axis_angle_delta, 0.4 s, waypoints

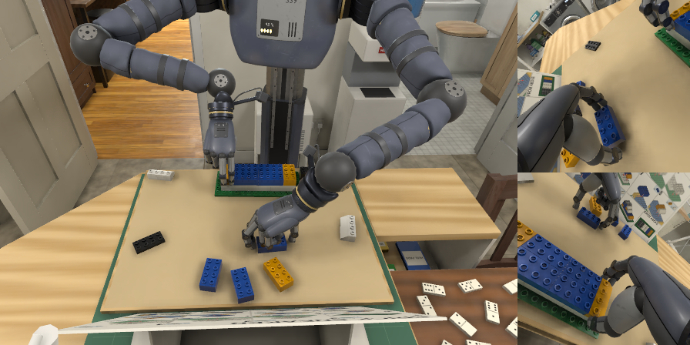R 396 -74 56, 1 2 -100, 98 22 1, 57, tips 14 10 124, 22 82 125, 5 82 124, -10 42 56, -22 41 51. L 570 70 34, 0 0 -100, -32 95 0, 71, tips 15 -4 124, 24 -90 125, 6 -90 125, -10 -40 66, -21 -39 60. Base. Camera 1032 124 618, -75 -14 -65, -20 98 2

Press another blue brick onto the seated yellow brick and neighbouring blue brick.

right position: 0.1 -0.1 -1.8; rotation: -0.52 0.84 -0.18 0.5; gripper: 4.2; thumb: 0.4 4.2 -1.1; index: -0.1 -2.2 -0.4; middle: 0.0 -2.0 -0.5; ring: 0.0 0.0 0.1; little: 0.0 0.0 0.0
left position: 0.2 0.0 -0.1; rotation: 0.18 0.97 0.16 0.1; thumb: 0.0 0.0 0.0; index: 0.0 -0.1 0.0; middle: 0.0 -0.1 0.0; little: 0.0 0.0 0.0
base: 0.0 0.0 0.0
